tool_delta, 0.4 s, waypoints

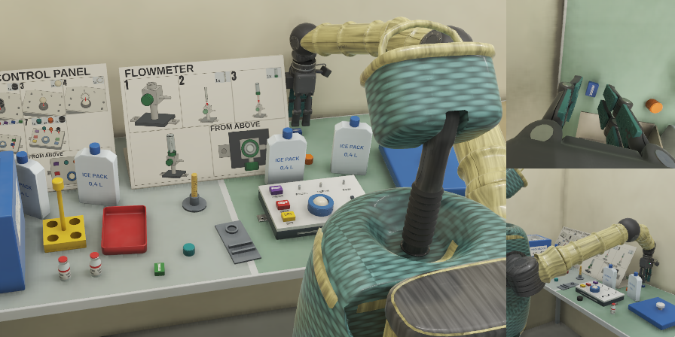R 171 1051 1799, -1 100 0, 16 0 -99, 39. Camera 1109, 2 57 82, 100 -4 0

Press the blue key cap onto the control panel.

R501504536500500497500
